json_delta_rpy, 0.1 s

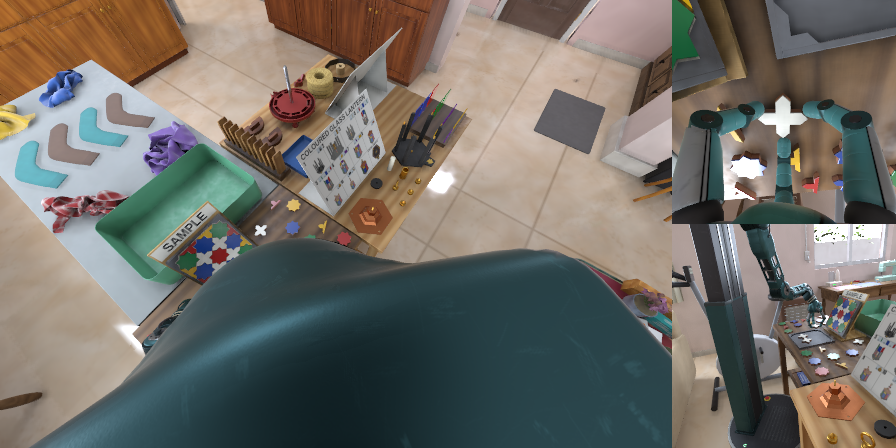R 273 355 20, 0 -1 -100, -98 18 0, 54, tips 0 -36 152, 30 17 152, -31 18 152. Base. Camera 84 -23 850, 37 -16 -91, -40 -92 0

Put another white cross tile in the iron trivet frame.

{"arm": {"grip": 0.30, "thumb": {"thumb_x": 0.0, "thumb_y": 5.7, "thumb_z": -0.3}, "index": {"index_x": -5.7, "index_y": -3.0, "index_z": -1.3}, "middle": {"middle_x": 5.9, "middle_y": -3.1, "middle_z": -1.3}}}
